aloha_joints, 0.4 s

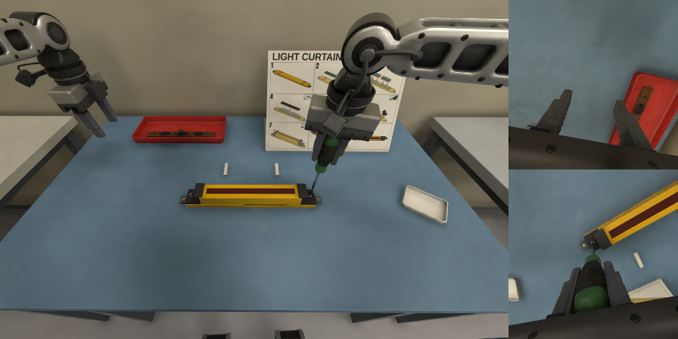R joints 102 45 -99 111 -82 87 85, 407 -166 171, 0 0 -100, 34 94 0, 29. L joints 100 42 -110 53 104 -84 -83, 570 377 152, 1 0 -100, 100 -5 1, 57. Torso joints 455. Base. Head -2 49. Camera 118 -3 465, 66 -3 -75, -4 -100 0
[1.754, 0.726, -1.926, 0.929, 1.821, -1.463, -1.451, 0.51, 1.785, 0.791, -1.725, 1.946, -1.432, 1.513, 1.487, 0.26, 0.455, 0.000, 0.000, 0.000, -0.042, 0.850]

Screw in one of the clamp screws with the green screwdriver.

[1.756, 0.728, -1.926, 0.933, 1.821, -1.463, -1.449, 0.51, 1.796, 0.793, -1.726, 1.951, -1.422, 1.518, 1.974, 0.17, 0.455, 0.000, 0.000, 0.000, -0.042, 0.849]
